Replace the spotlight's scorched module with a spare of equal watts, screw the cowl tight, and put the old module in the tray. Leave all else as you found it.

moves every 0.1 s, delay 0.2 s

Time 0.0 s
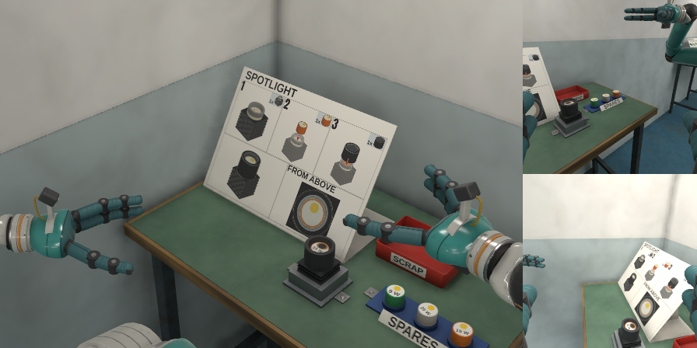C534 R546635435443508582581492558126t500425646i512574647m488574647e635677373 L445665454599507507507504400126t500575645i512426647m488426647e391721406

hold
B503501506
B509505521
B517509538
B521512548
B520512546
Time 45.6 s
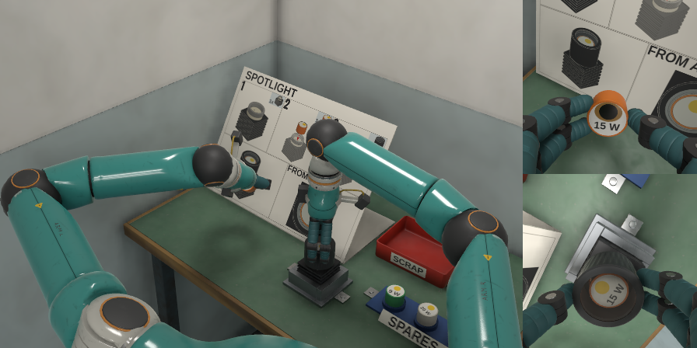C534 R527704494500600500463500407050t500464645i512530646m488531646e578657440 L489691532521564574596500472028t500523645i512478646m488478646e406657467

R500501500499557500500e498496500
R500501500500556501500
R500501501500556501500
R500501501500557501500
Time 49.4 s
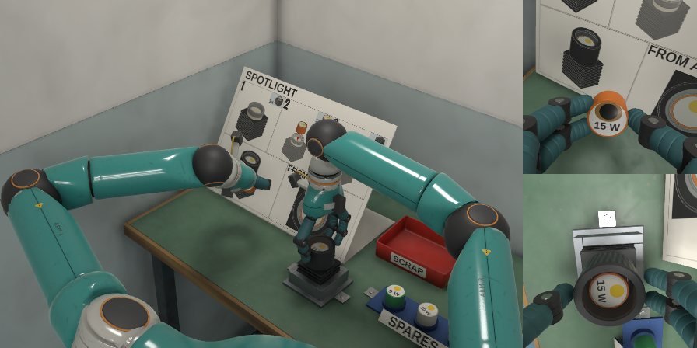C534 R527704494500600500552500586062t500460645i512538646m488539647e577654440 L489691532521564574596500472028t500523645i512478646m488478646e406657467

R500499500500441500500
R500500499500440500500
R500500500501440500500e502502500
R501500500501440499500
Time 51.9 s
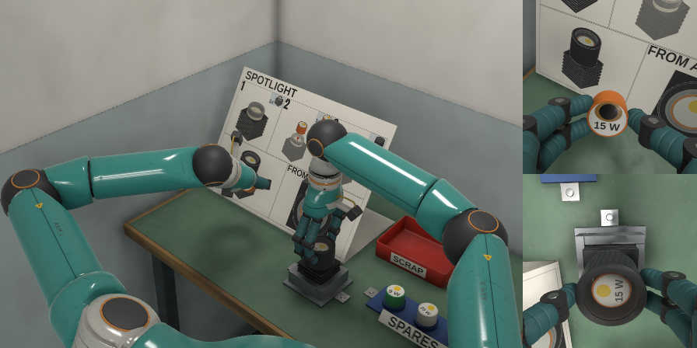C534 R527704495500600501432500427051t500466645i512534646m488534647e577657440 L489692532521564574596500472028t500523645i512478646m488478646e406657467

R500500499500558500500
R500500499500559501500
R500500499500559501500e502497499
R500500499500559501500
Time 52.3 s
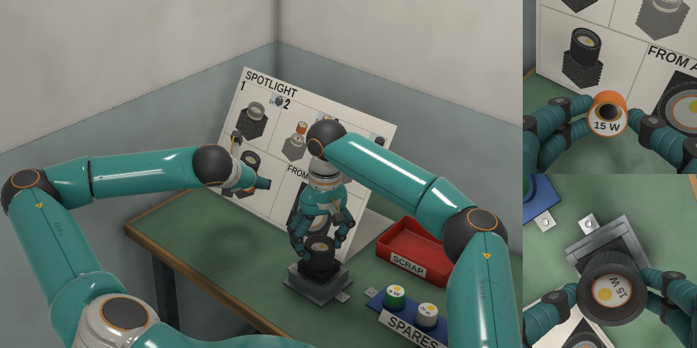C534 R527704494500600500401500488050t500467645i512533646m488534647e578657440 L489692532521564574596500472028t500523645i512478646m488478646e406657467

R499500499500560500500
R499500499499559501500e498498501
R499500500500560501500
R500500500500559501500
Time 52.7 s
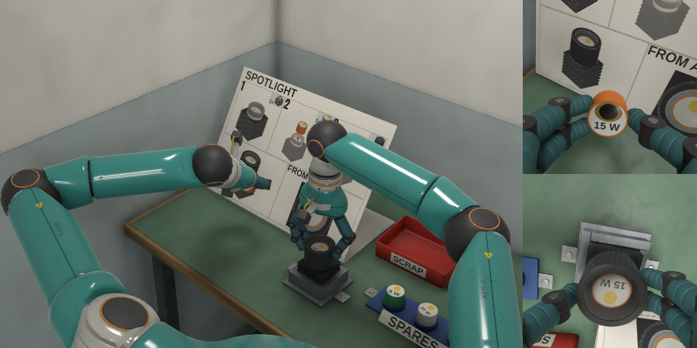C534 R527704494500600500427500569050t500467645i512534646m488534647e577655440 L489692532521564574596500472028t500523645i512478646m488478646e406657467

R500500500500559501500e502497499
R500500500500560500500
R500500500500559500500
R500500500500560501500
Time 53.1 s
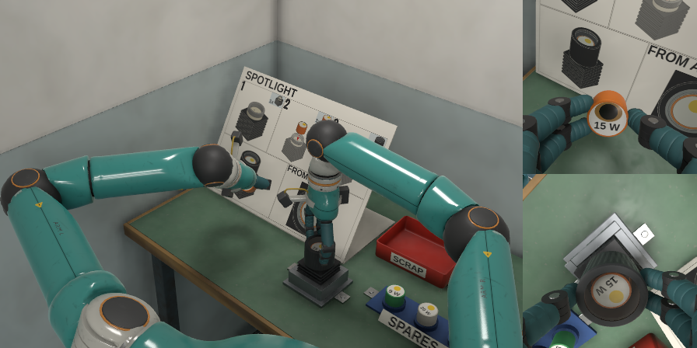C534 R527704494500600500507500600050t500467645i512534646m488534647e577654440 L489692532521564574596500472028t500523645i512478646m488478646e406657467

R500500500500559501500e501496499
R500500500500559500500
R500500500500560500500
R500500500500560500500e500497499
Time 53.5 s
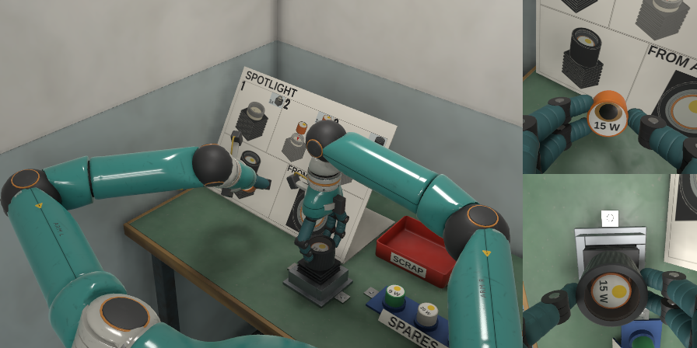C534 R526704494500600500581500558050t500467645i512534646m488534647e577653440 L489691532521564574596500472028t500523645i512478646m488478646e406657467

R500500500500559501500
R500500500500556501500
R500500500500535500500
R500500500500512500500
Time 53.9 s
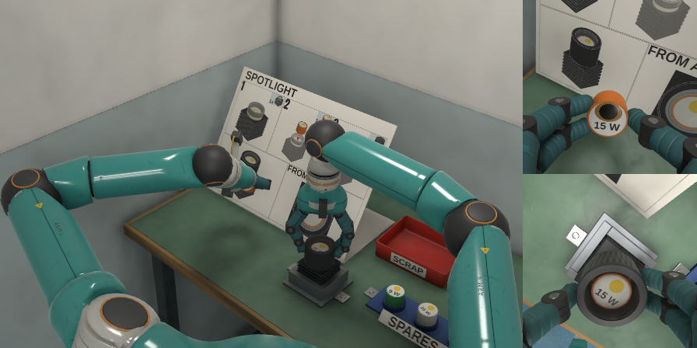C534 R526704495500600500597501474050t500467645i512534646m488534647e577653440 L489692532521564574596500472028t500523645i512478646m488478646e406657467

R500500499500502500500
hold
hold
Rt500522494i500483496m500482496
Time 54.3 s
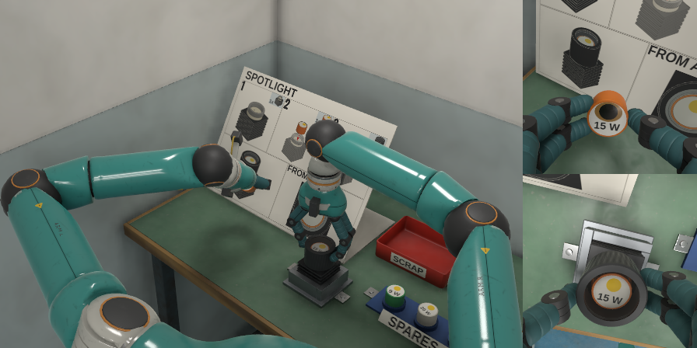C534 R526704495500600500589500455050t500467645i512534646m488534647e577653440 L489692532521564574596500472028t500523645i512478646m488478646e406657467

R500500500500499500500t500507499i500494499m500494499
R500500500500498500500t500499500i500501500m500501500
R500500499500493500500t500498500i500502500m500502500e500498500
R500500499500473500500t500498500i500503500m500503500
R500500499500453499500t500497500i500504500m500504500
R500501499500443499500e500501500
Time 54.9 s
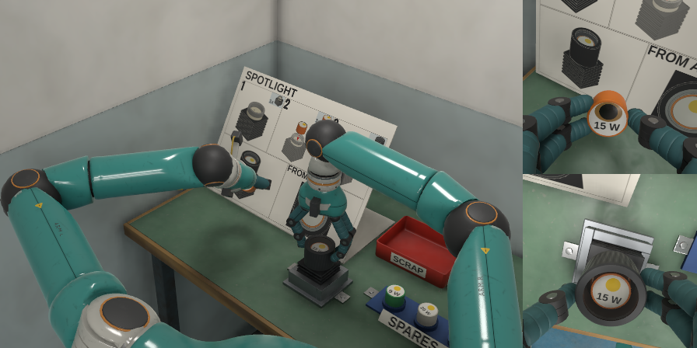C534 R527704494500600500593500463055t500464645i512535646m488536647e577652440 L489691532521564574596500472028t500523645i512478646m488478646e406657467

R500500500500441500500
R500499500500440500500t500498500m500501500
R500500500500441500500
R501500500500440499500e501500499
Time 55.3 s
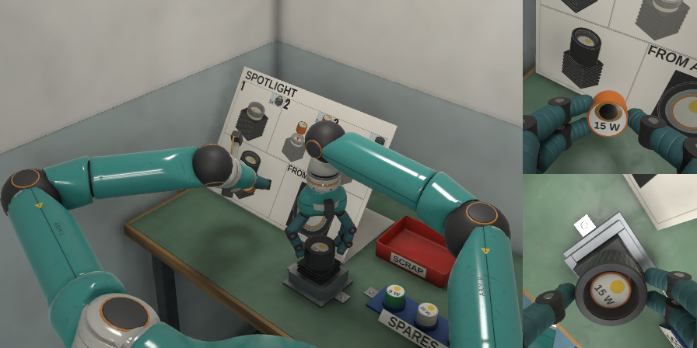C534 R527705494500600500589500545061t500461645i512538646m488539647e577654440 L489691532521564574596500472028t500523645i512478646m488478646e406657467

R501500500501440500500
R500500500501441500500
R501501500500441499500
R500500500500440499500e498500501
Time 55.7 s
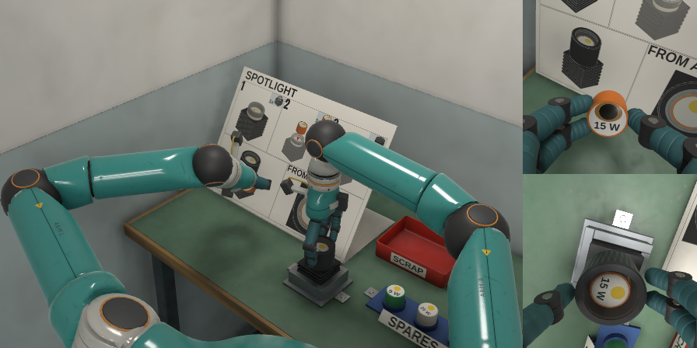C534 R527704494499600500521500598062t500460645i512539646m488539647e578655440 L489692532521564574596500472028t500523645i512478646m488478646e406657467

R500499500500440500500
R501499500500440500500
R501501500500440499500
R500500501500440499500e498499500
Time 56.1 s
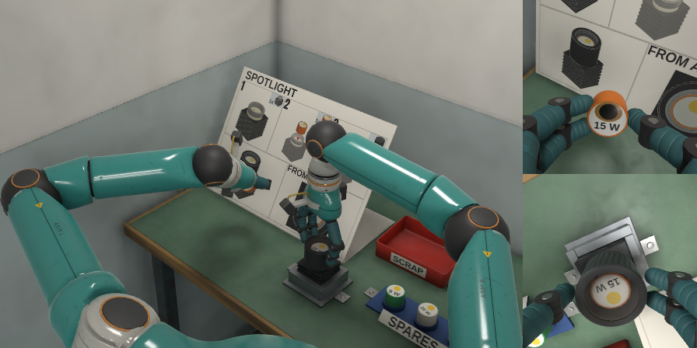C534 R527704494499600500437499578062t500460645i512539646m488539647e578656440 L489691532521564574596500472028t500523645i512478646m488478646e406657467

R500500501500440499500
R500500501500440500500
R500501500500440500500
R500500500501440500500e502501500
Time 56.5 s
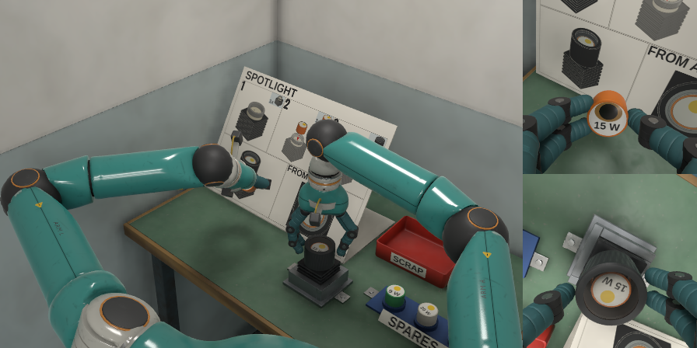C534 R527704494500600500400500500062t500460645i512539646m488539647e577656440 L489691532521564574596500472028t500523645i512478646m488478646e406657467

R500500500501444499500 Le501498500
R500499500500466499500
R499499500500488500500
R500501500
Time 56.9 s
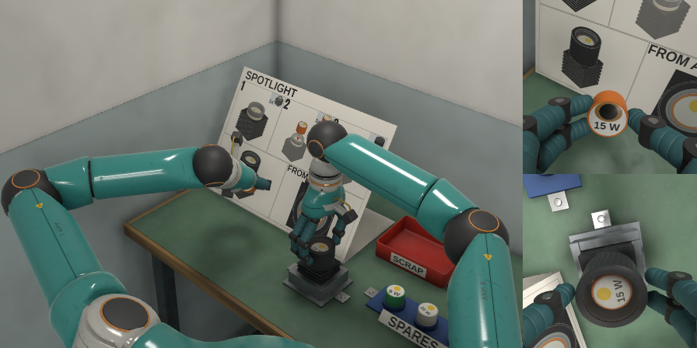C534 R527704494500600501432500427062t500460645i512539646m488539647e577656440 L489691532521564574596500472028t500523645i512478646m488478646e406656467

R500500501500500500500
hold
R500500500
Rt500504500i500496500m500496500
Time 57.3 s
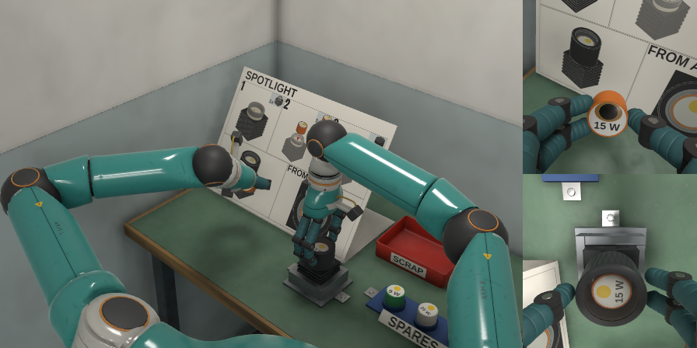C534 R527704495500600500435500424062t500460645i512539646m488539647e577657440 L489692532521564574596500472028t500523645i512478646m488478646e406656467

Rt500505500i500495500m500495500
R500500500500501500500t500505500i500495500m500495500
Rt500505500i500495500m500495500
R500500500500501500500i500497500
R500500500500502500500t500515497i500489498m500488498
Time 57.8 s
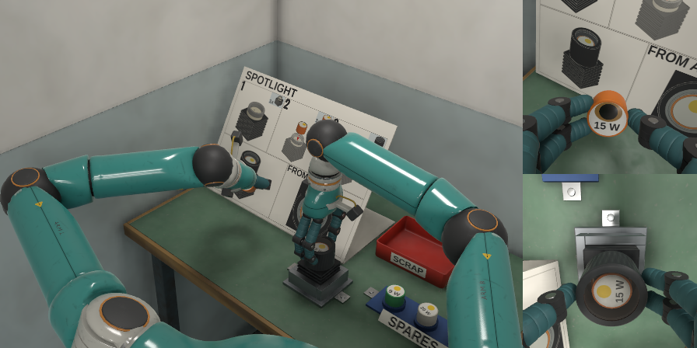C534 R527705495500600500435500424055t500464645i512535647m488536647e577657440 L489691532521564574596500472028t500523645i512478646m488478646e406656467

Rt500525492i500481495m500480495
R500500500500502500500t500529490i500478494m500478494
R500500500500507500500t500529490i500477494m500476494
R500500500500527500500
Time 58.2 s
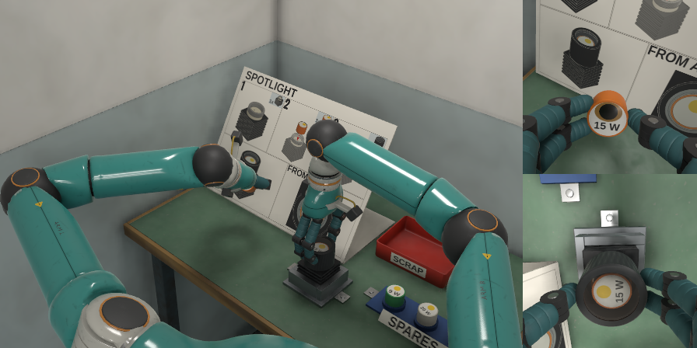C534 R527705495500600500433500426051t500466645i512534646m488534647e577657440 L489692532521564574596500472028t500523645i512478646m488478646e406656467

R500500500500547501500
R500500499500557501500e501496500
R500500499500559500500
R500500499500560500500
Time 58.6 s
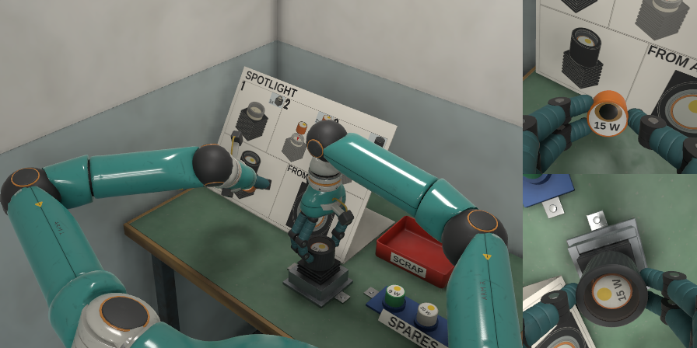C534 R527705494499600500406500466051t500467645i512534646m488534646e578656440 L489691532521564574596500472028t500523645i512478646m488478646e406656467

R500500500500560501500
R500500500500559501500e499498501
R500500499499559501500
R500500499500559501500
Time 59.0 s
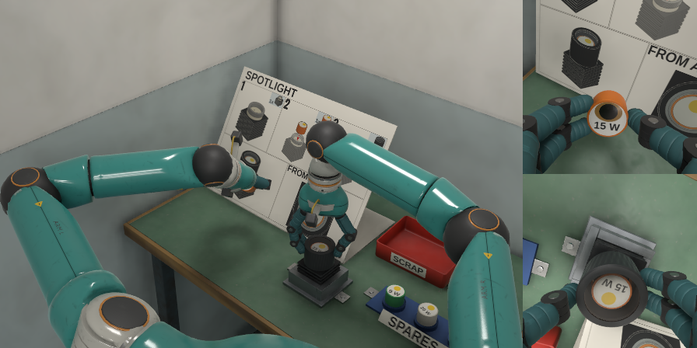C534 R527705494500600500414500551050t500467645i512534646m488534646e578656440 L489692532521564574596500472028t500523645i512478646m488478646e406656467

R500500500500560500500e499496500
R500500500500560500500
R500500500500559501500
R500500500500559501500e501497499
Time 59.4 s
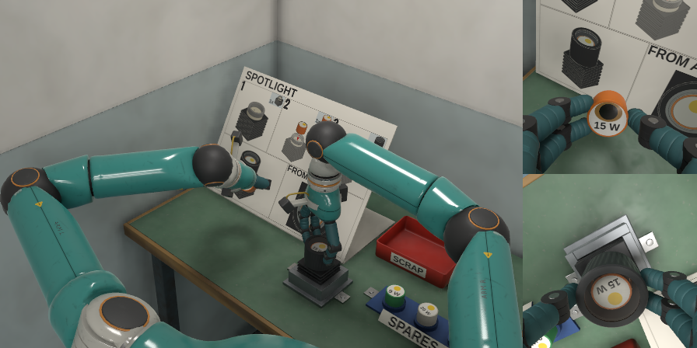C534 R527705494500600500485500599050t500467645i512534646m488534646e577655440 L489692532521564574596500472028t500523645i512478646m488478646e406656467

R500500500500560501500
R500500500500559500500
R500500500500559500500
R500500500500559500500e501495498
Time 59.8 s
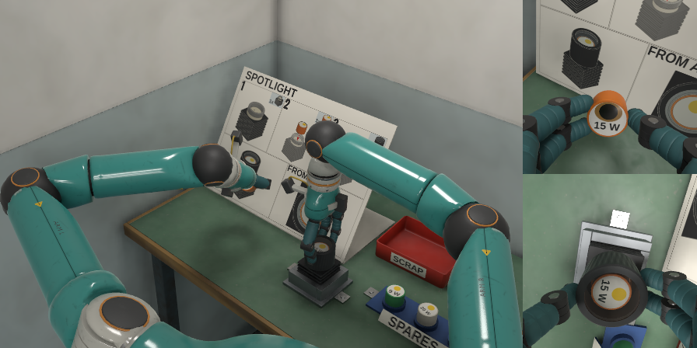C534 R526705494500600500567500574050t500467645i512534646m488534646e577654440 L489691532521564574596500472028t500523645i512478646m488478646e406656467

R500500500500560501500
R500500500500560501500
R500500500500556500500
R500500499500535500500
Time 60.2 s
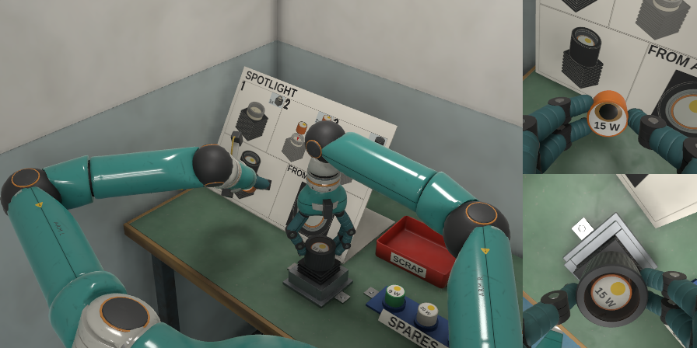C534 R526705495500600500600500496050t500467645i512534646m488534646e577653440 L489692532521564574596500472028t500523645i512478646m488478646e406656467

R500500499500512500500e501497499
hold
hold
Rt500522494i500482496m500482496
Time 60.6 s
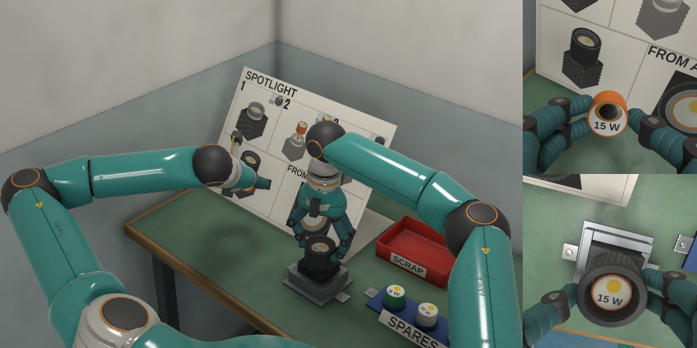C534 R527705495500600501589501455050t500467645i512534646m488534646e577652440 L489692532521564574596500472028t500523645i512478646m488478646e406656467

Rt500507499i500494499m500494499
R500500499500498500500t500499500i500501500m500501500
R500500499500493500500t500498500i500502500m500502500
R499500499500474500500t500498500i500504500m500504500
R499500499500454499500t500498500i500504500m500504500
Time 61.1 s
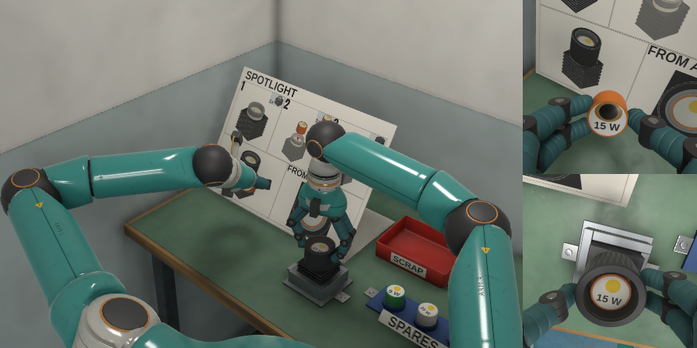C534 R527705495500600501591501459055t500464645i512535646m488535647e577652440 L489692532521564574596500472028t500523645i512478646m488478646e406656467

R500500500500445499500t500498500m500503500e499500500
R500500500500443500500t500498500
R500499500500442500500t500498500
R501500499500442499500
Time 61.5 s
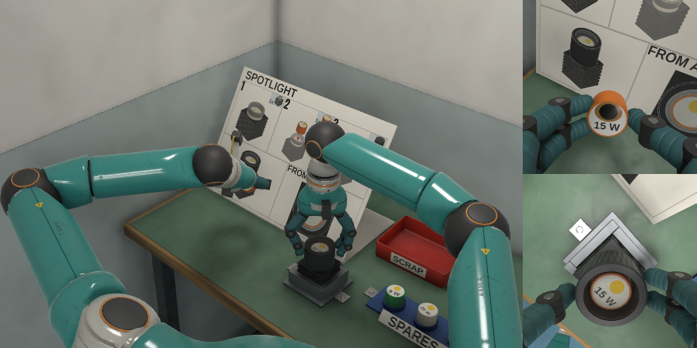C534 R526705494500600500595500532060t500462645i512538646m488539646e577653440 L489691532522564574596500472028t500523645i512478646m488478646e406656467

R501500499500443499500e502501499
R500500500500442500500
R500500500500443500500
R500500500500443500500
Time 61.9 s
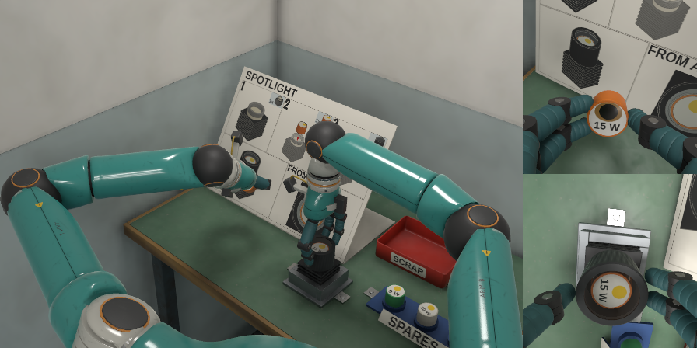C534 R527705494500600500537500593062t500460645i512539646m488539646e577655440 L489692532521564574596500472028t500523645i512478646m488478646e406657467

R501501500500442500500e500499500
R501500500500443500500
R501499501501442499500
R500501500501443499500
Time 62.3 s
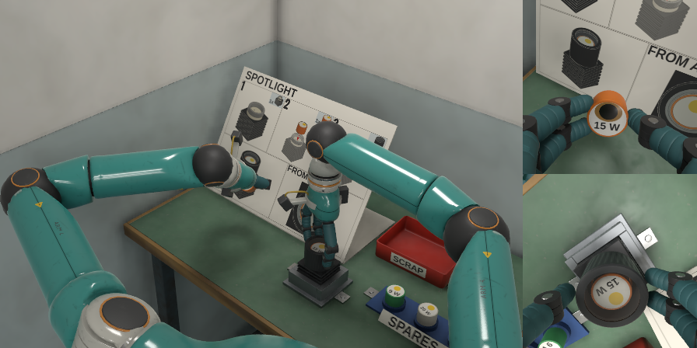C534 R527704494500600500454500589062t500460645i512539646m488539646e578655440 L489691532522564574596500472028t500523645i512478646m488478646e406656467

R500500500500443500500
R501500501500442500500e499500501
R500500501500443499500
R500499501500443499500
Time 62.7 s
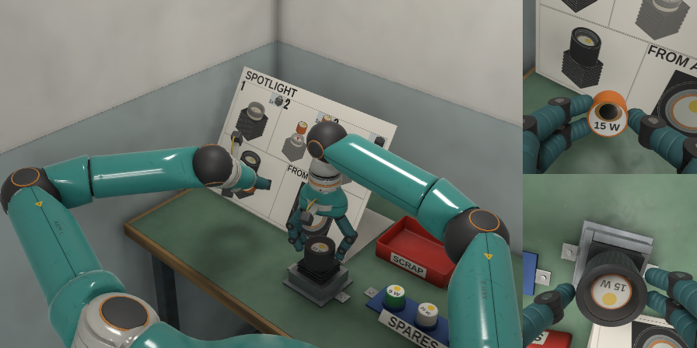C534 R527705494499600500403499523062t500460645i512539646m488539646e578656440 L489692532521564574596500472028t500523645i512478646m488478646e406656467

R500501500500442499500
R500500500501442500500e502501500
R499500500500443500500
R500499501500443499500
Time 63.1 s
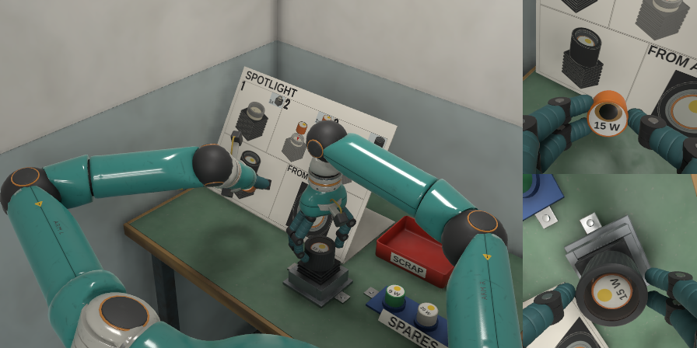C534 R527705494500600500419500442062t500460645i512539646m488539646e578657440 L489692532521564574596500472028t500523645i512478646m488478646e406656467

R499499501500443499500e499499499
R499500500500446500500
R500500500500466500500
hold
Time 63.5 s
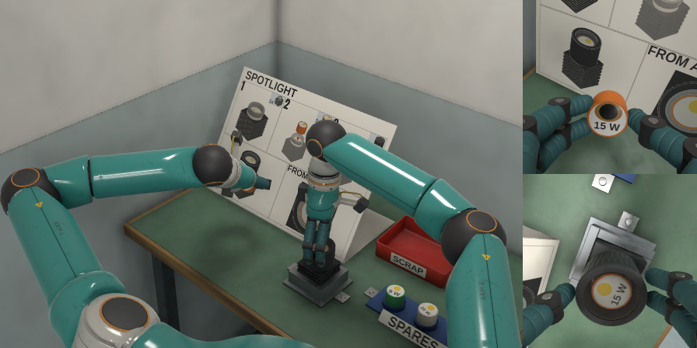C534 R527705495500600500489500401062t500460645i512539646m488539646e577657440 L489691532521564574596500472028t500523645i512478646m488478646e406656467

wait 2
Rt500505500i500495500m500495500
R500500500500501500500
Rt500505500m500495500
R500500500500501500500t500501500i500495500m500495500
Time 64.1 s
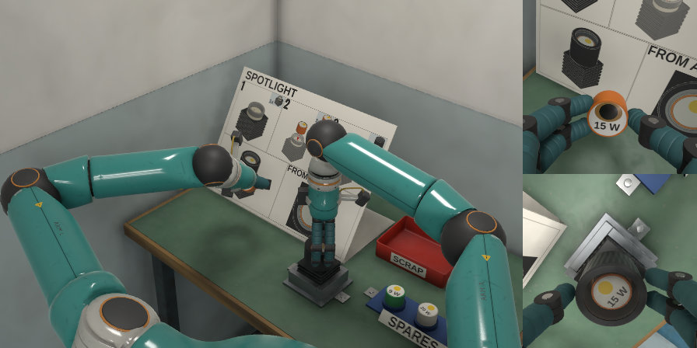C534 R527705495500600500499500400058t500462645i512537646m488537647e577657440 L489691532521564574596500472028t500523645i512478646m488478646e406656467

R500500500500502500500t500505500i500496500
Rt500516497i500488498m500488498
R500500500500502500500t500527492i500481496m500480495
R500500500500507500500t500529491i500479495m500478495
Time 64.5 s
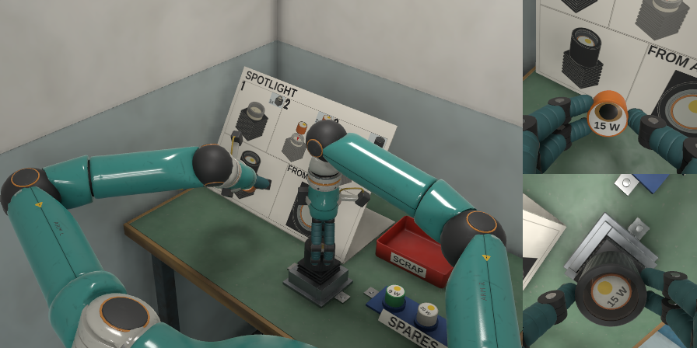C534 R527705495500600500497500400054t500464645i512534646m488535647e577657440 L489691532521564574596500472028t500523645i512478646m488478646e406656467

R500500500500525500500t500530490i500477494m500476494
R500500500500543500500e502497498
R500500500500553501500
R500500500500555501500
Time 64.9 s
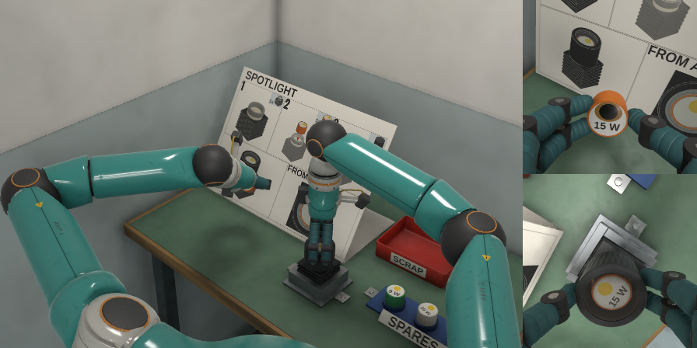C534 R527705495500600500472500404051t500466645i512533646m488534646e577657440 L489692532521564574596500472028t500523645i512478646m488478646e406656467

R500500500500554500500
R500500499500554500500e500496500
R500500499500554500500
R500500500500555501500
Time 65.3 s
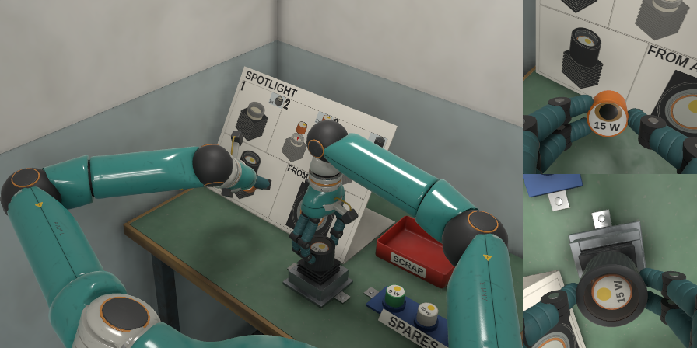C534 R527705494500600500411500454051t500466645i512533646m488534646e577657440 L489691532521564574596500472028t500523645i512478646m488478646e406656467

R500500500500555501500
R500500500500555500500e499496500
R500500500500555500500
R500500500500556501500
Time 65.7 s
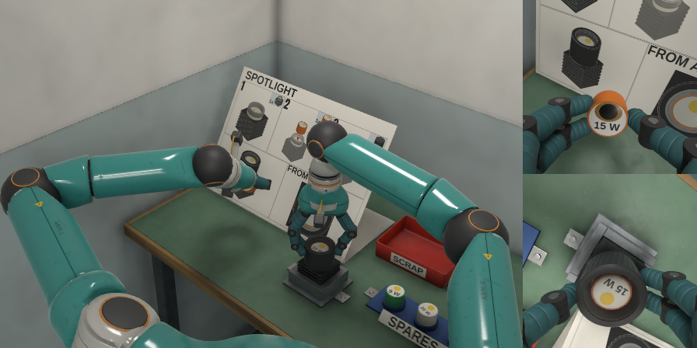C534 R527705494500600500405500533050t500466645i512533646m488534646e577656440 L489692532521564574596500472028t500523645i512478646m488478646e406656467

R500500500500555501500
R500500500500555501500e501498500
R500500500500555500500
R500500500500554500500
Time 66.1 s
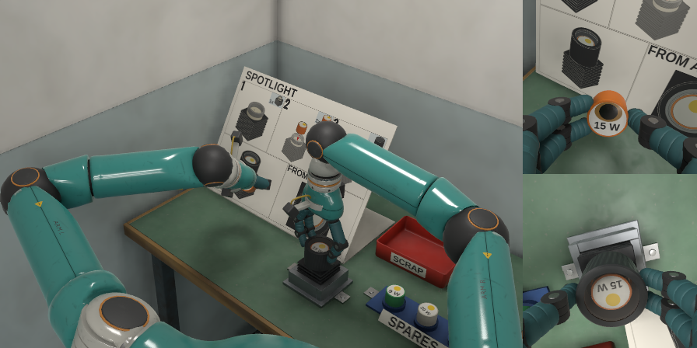C534 R527705494500600500460500592050t500466645i512533646m488534646e577656440 L489692532521564574596500472028t500523645i512478646m488478646e406656467

R500500500500554501500e501495499
R500500500500555501500
R500500500500554500500
R500500500500553500500
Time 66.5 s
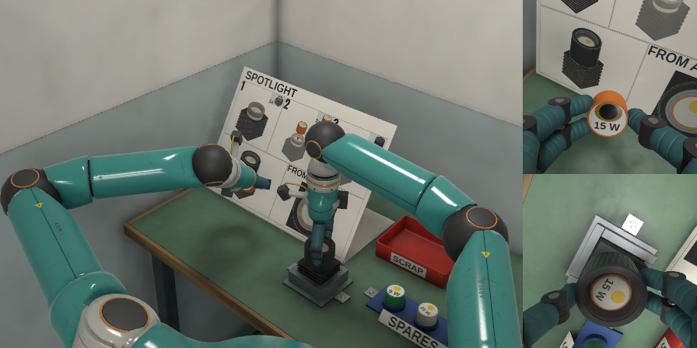C534 R526705494500600500539500592050t500466645i512533646m488534646e577654440 L489691532521564574596500472028t500523645i512478646m488478646e406656467

R500500499500545500500
R500500499500535501500
R500500499500526500500e500495499
R500500499500519500500
